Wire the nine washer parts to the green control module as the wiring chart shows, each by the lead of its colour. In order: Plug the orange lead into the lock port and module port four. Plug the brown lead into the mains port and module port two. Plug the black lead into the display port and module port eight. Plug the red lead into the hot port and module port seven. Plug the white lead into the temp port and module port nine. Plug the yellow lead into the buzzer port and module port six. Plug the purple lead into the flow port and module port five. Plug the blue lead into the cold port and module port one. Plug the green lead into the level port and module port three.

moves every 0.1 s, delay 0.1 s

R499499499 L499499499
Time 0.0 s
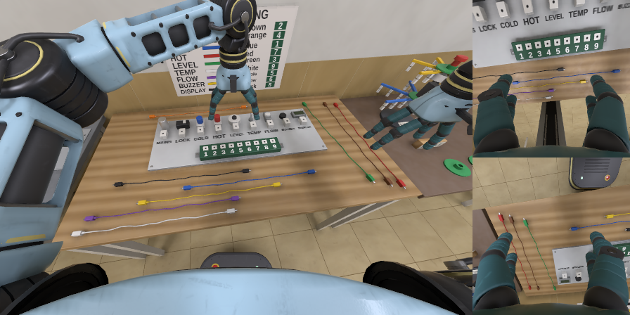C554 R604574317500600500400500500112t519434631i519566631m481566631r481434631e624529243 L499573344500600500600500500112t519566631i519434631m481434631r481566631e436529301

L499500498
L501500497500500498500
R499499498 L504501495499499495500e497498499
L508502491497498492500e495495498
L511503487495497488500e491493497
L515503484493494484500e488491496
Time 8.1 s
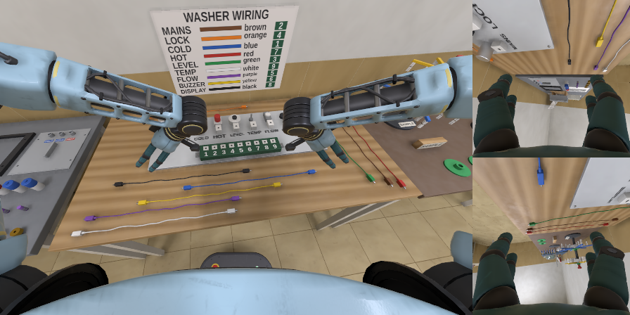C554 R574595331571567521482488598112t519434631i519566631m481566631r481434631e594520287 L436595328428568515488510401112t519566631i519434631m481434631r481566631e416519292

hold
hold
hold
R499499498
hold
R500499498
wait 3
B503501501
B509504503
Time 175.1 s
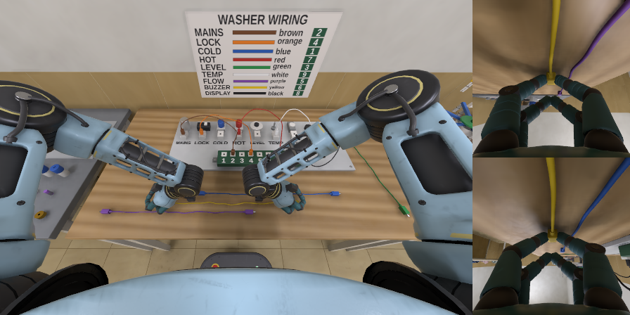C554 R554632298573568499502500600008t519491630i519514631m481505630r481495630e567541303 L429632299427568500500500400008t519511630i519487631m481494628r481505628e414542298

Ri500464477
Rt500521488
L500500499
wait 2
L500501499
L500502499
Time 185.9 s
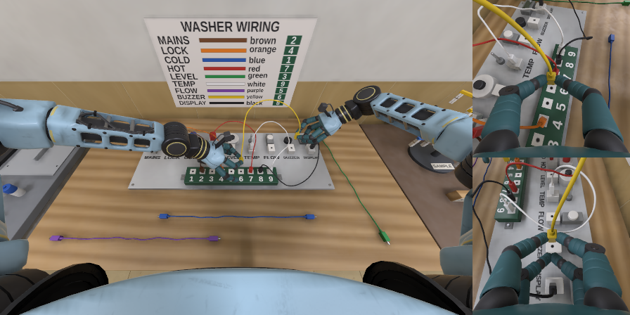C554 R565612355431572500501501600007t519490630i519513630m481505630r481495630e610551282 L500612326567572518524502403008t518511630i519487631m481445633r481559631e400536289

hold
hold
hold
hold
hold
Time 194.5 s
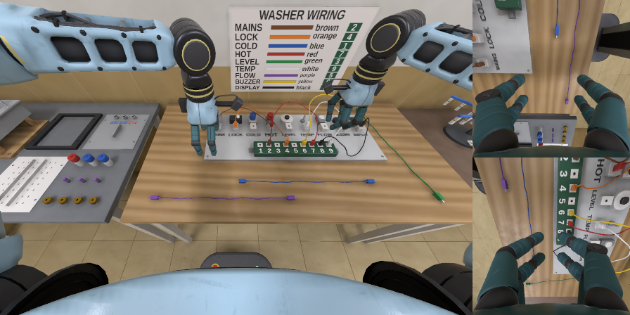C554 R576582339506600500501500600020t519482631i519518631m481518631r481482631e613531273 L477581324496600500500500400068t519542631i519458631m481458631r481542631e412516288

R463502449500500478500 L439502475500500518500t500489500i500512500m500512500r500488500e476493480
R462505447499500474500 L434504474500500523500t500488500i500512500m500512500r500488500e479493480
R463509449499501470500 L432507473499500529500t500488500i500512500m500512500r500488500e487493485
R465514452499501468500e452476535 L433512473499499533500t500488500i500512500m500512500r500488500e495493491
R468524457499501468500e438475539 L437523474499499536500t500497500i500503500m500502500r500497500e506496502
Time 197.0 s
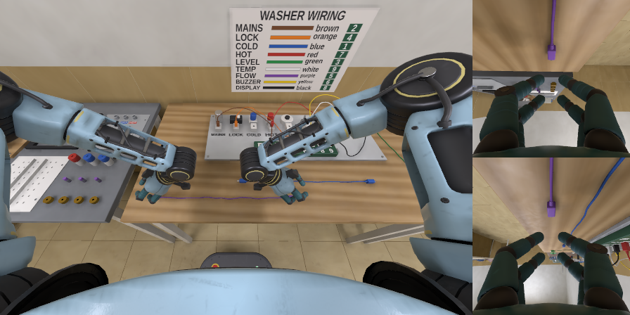C554 R552620303573568499501500600020t519482631i519518631m481518631r481482631e571535302 L427620304427569500500500400020t519518631i519482631m481482631r481518631e411531294

R500518500 L501517499500501501500e503518506
R500524500 L501525499e501526507
R500525500 L500526499e501525506
R500522500 L500523498e503521505
R500518499 L500517498
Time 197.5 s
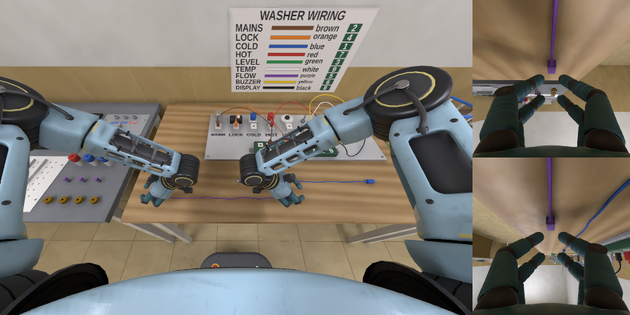C554 R552629304574568499501500600020t519482631i519518631m481518631r481482631e568541303 L427629304426568500499500400020t519518631i519482631m481482631r481518631e412540297

R500511499 L501510499
hold
L500501499
hold
hold
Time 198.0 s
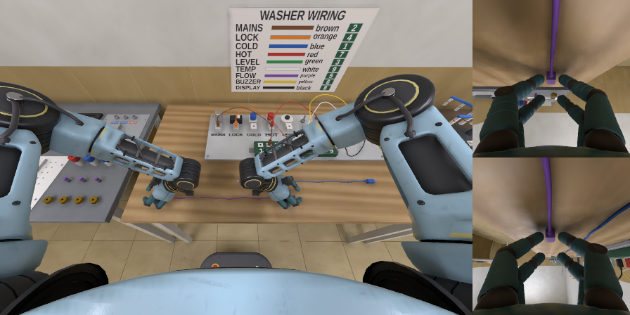C554 R551632304573568499501500600020t519482631i519518631m481518631r481482631e567543303 L427632304427568501499500400020t519518631i519482631m481482631r481518631e412542297

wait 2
R501499498t500505500i500494500m500495500r500504500 Lt500496500i500505500m500505500r500495500
L499500499e497504499
Rt500505500i500494500r500505500 Lt500496500i500505500r500495500e494505498
Rt500505500i500494500m500495500r500505500 Lt500496500i500505500m500505500r500495500
Rt500500499i500499499m500495500r500505500 Lt499500500i500501500m500501500r500499500
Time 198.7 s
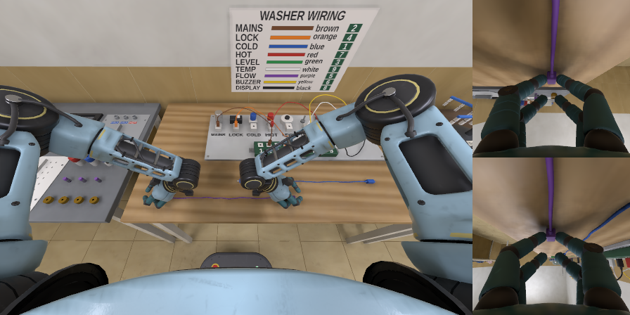C554 R552632303573568499501500600011t519486632i519513632m481512631r481487631e568543303 L426632304427568501499500400012t519514631i519487631m481487631r481512631e411543297

Rt500500499r500505500 Lt500492496i500514493m500513494r500487494
Rm500495500r500505500 Lt500483492i500527485m500524486r500476486
R500500499m500495500r500505500 Lt500479489i500531480m500528482r500472482e497505499
Rt499500500i500499500r500505500 L500500499i500531481
Rt500508497i500486495m500488494r500512494 Lt500479489i500532480m500525484r500475483
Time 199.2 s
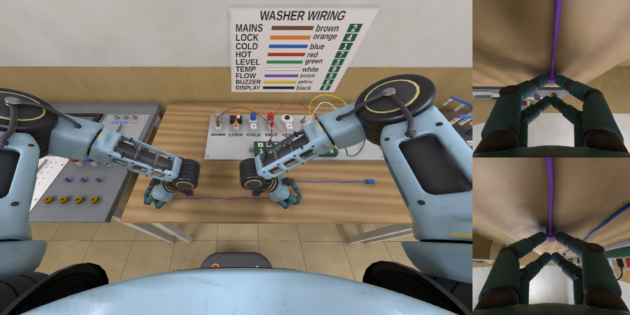C554 R551632303573568499501500600012t519485631i519514631m481507631r481493631e567543303 L426632304427568501499500400008t518512630i519489630m481495628r481505628e410544296

R500500499t500517492i500473486m500476485r500524485 L500501499t500479489i500533479m500526483r500474483
R501501499t500524487i500465477m500467475r500532475 Li500533478r500474482
Rr500531476
Ri500466477
R500500499r500531477
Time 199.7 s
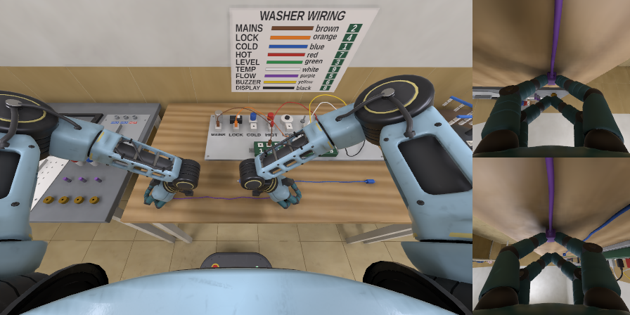C554 R551632303573568499501500600007t518488630i519511631m481505630r481495630e567543304 L426632304427568501499500400007t518512630i519489630m481495628r481505628e410544296

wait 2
Lt500480491i500533479m500489503r500511503
Lm500488504r500512504
Lm500486505r500514505
Lm500486504r500514504
Lm500485503r500515503
Lm500485502r500515502
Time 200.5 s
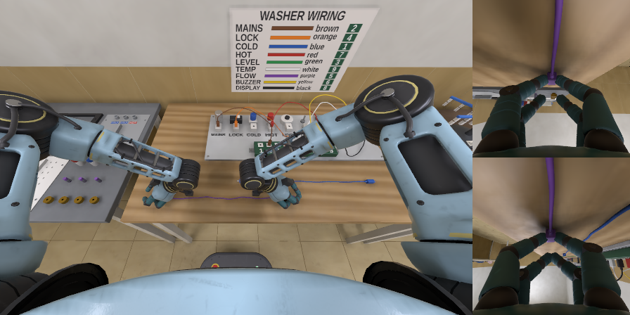C554 R551632303573568499501500600007t518488630i519511631m481505630r481495630e567543304 L426632304427568501499500400007t518513630i519489630m481480633r481520633e410544296

Lm500485501r500515501
Lm500485500r500515500
Lm500485499r500515499
Lm500485499r500515499
Lm500486498r500515498
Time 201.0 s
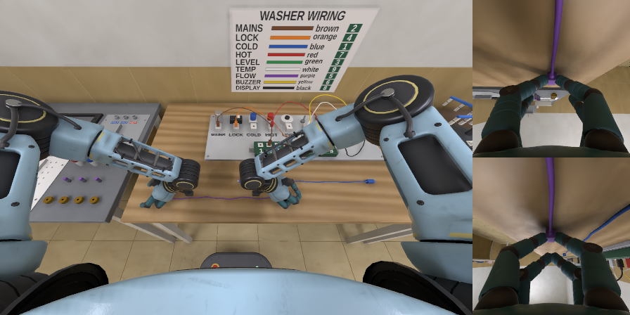C554 R551632303573568499501500600007t518488630i519511631m481505630r481495630e567543304 L426632304427568501499500400007t518513630i519489630m481458634r481542634e410544296

Lm500489499r500515497
hold
hold
R500490499 L500491499
R501478499500500502500 L500479499500500499500
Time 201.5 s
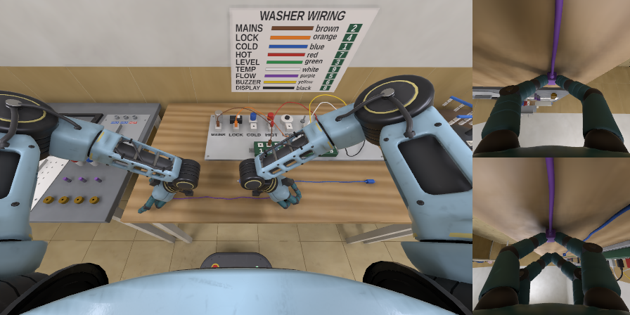C554 R551632303573568499501500600007t518488630i519511631m481505630r481495630e567542303 L426632304427568501499500400008t518513630i519489630m481445633r481558631e410544296

R502463499501500510500 L499463499501499491500
R503452499501500519500 L498452498503497481500
R503448498502500530500 L499448497505496470500e431479435
R501449498504499537500 L500449497508496463500e426498416
R500456500505499540500 L503455498510496461500
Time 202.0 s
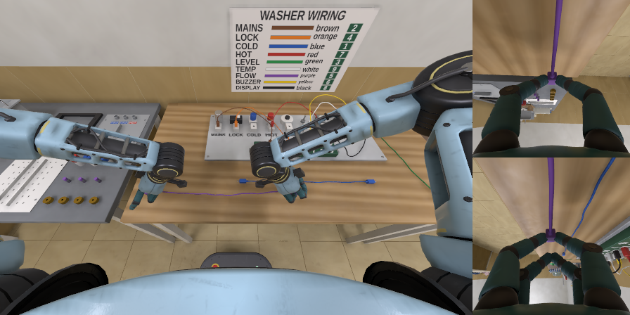C554 R552615303554584500501499600007t518488630i519511631m481505630r481495630e591528292 L426616304446584502503504400007t518513630i519489630m481445633r481559631e388535276

R500463503507498539500 L506462500512497461500
R502469507507497539500t501522489i499466477 L511469504512497461500
R503473511508496539500i499466476 L516474508513498460500
R504476515508495539500t500522489i499466476 L520477511513499461500
R505479520508495539500i499466476 L525479513513500461500
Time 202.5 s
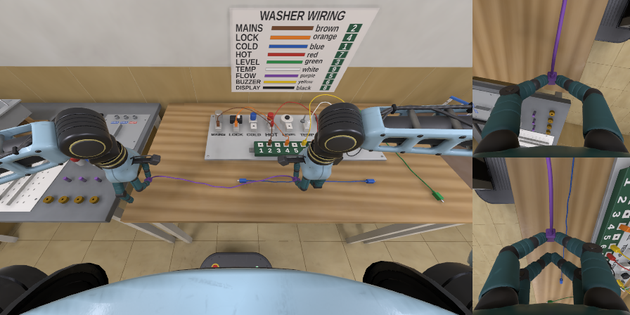C554 R551601306497599511500489599007t519488630i519511631m481505630r481495630e621537263 L432601306502599516513516402007t518513630i519489630m481445633r481559631e373548244

R505481527507494539500 L532481516512501460500
R505483535506493539500 L540482519511502460500
R505484543504493536500 L550484522509502462500
R505486551502495532500i499466477 L559486525506501466500
R506490558499497522500i499466477e490487533 L565489528501500477500
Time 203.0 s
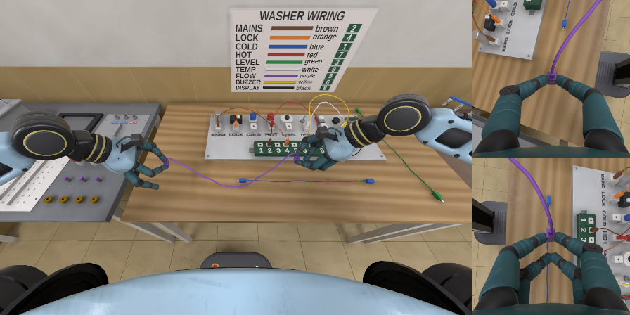C554 R551592320443581515499481598007t519488630i519511630m481505630r481495630e626546251 L450593314555579529521520404007t518513630i519489630m481445633r481559631e373552240

R508494563496499511500i499466477e482480549 L569493529497500487500
R508497564493500504500i499466476e474480558 L572496528493500495500
R505498562491501501500i499466476e468487560 L573498526491500498500
R502498558490501500500i499466476e464496557 L571499523490499499500
R499498553491501499500i499466476e461505554 L567499520491499499500
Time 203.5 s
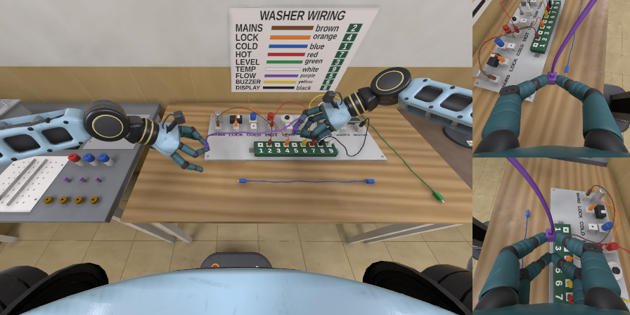C554 R554590346431573506499490600007t519488630i519511630m481505630r481495630e616539273 L480590326565572523524509403007t518513630i519489630m481445633r481559631e385535272

R497499543493501499500i499466476e463510547 L557499516493499499500
R495500533495501499500i499466476e468511535 L545499512495500499500
R496500519497501500500i499466476e479510522 L528499506
Ri499466476e489506511
Ri499466476 L504499499
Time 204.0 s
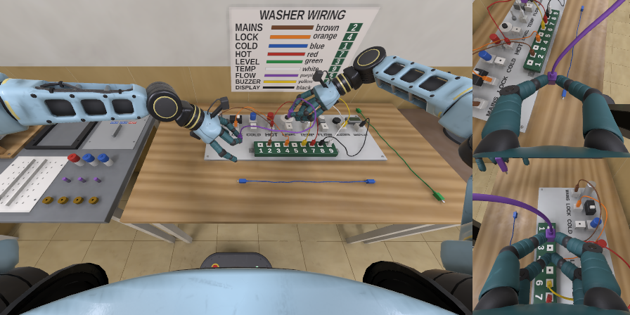C554 R553590362431573500500500600007t519488630i519511630m481505630r481495630e604543286 L500590332565574516524500403007t518513630i519489630m481445633r481559631e399530286

Ri499466476
Ri499466476
Ri499466476
R499500499i498466476
Ri498465476
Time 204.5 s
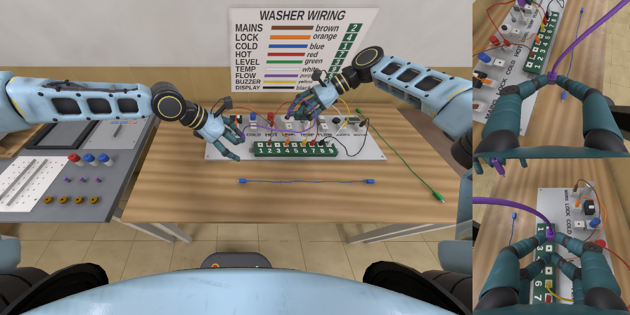C554 R553590362432573500500500600007t519488630i519511630m481505630r481495630e604543287 L500590332566574516524500403007t518513630i519489630m481445633r481559631e399530286

R498500498i498465476 L499500499
Ri498465476
Ri498465476
R499499499i498465476
Ri498465476
Ri498465476
Ri498465476
Ri498465476 B501497500
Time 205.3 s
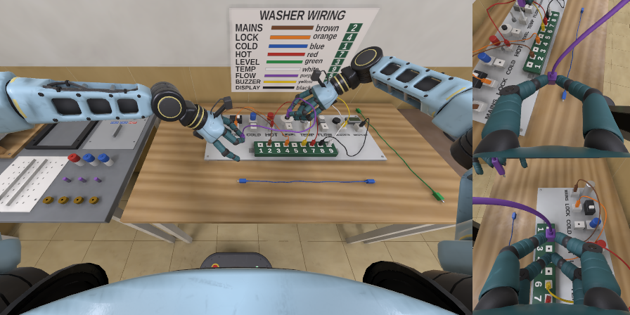C554 R553590362432573500500500600007t519488630i519511631m481505630r481495630e604543287 L500590332566574516524500403007t518513630i519489630m481445633r481559631e399530286

Ri498465476 B505489500
Ri498465476 B510478500
Ri498465476 B516467500
Ri498465476 B520458501
Ri498465476 B523451501
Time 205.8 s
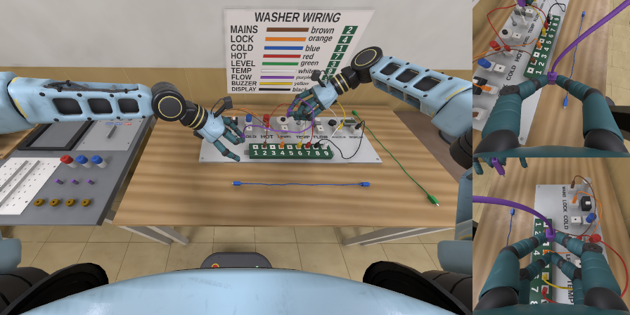C554 R553590363432573500500500600007t519488630i519511631m481505630r481495630e608543289 L501590332566573516524500403007t518513630i519489630m481445633r481559631e403531289

Ri498465476 B525446500
Ri498465476 B527443500
Ri498465476 B526444501
Ri498465476 B525448501
Ri498465476 B522453500
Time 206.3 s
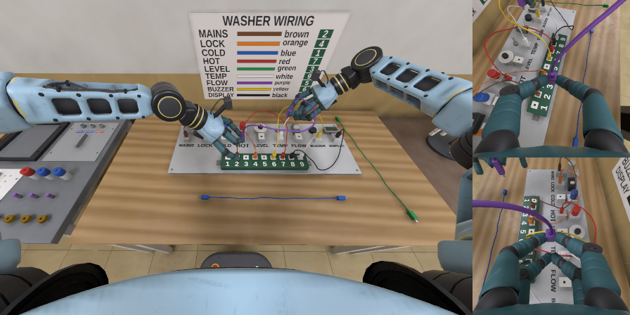C554 R553590362432573500500500600007t519488630i519511631m481505630r481495630e606543288 L500591332566574516524500403007t518513630i519489630m481445633r481559631e401530288

Ri498465476 B519460500
Ri498465476 B514470501
Ri498465476 B509481500
Ri498465476
Ri498465476
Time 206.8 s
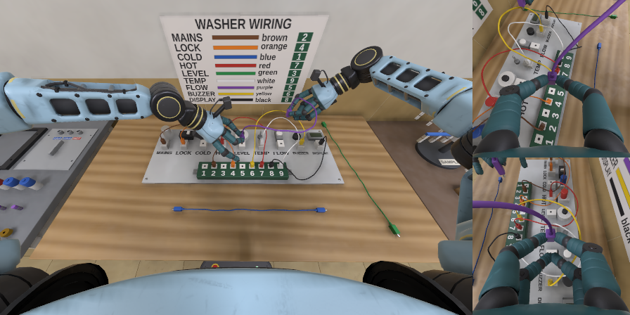C554 R552590362431573500500500600007t519488630i519511631m481505630r481495630e603543286 L499590332566574516524500403007t518513630i519489630m481445633r481559631e397530285

Ri498465475
Ri498465475
Ri498465476
Ri498465476
Ri498465476
